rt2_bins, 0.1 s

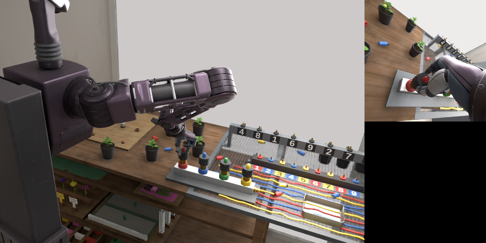R 430 -200 114, -1 0 -100, 98 -21 -1, 18, tips 12 18 105, 12 62 105, 5 37 57, -8 33 51, -18 33 46. Base. Camera -470 -746 773, 76 47 -45, 55 -84 5

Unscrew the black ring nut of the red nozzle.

0 128 128 128 127 127 170 244 128 128 128 128 128 128 128 128 127 128 128 127 128 128 128 128 128 128
